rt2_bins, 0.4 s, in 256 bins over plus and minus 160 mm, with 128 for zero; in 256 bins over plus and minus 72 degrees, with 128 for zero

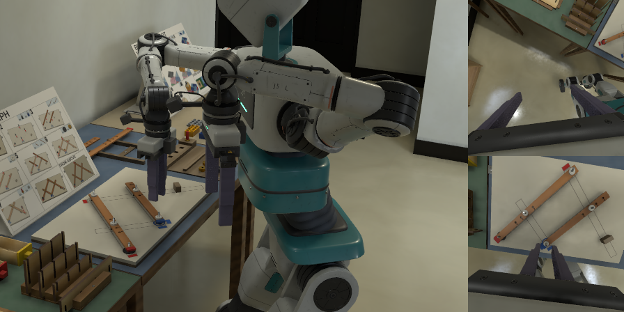R 345 -94 104, 1 1 -100, -55 -83 -1, 30. L 282 403 321, 0 0 -100, 0 -100 0, 128. Base. Camera 530 1625 942, -20 -90 -39, -98 20 4

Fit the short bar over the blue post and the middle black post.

0 128 128 129 128 128 128 196 128 128 128 128 128 128 0 135 128 130
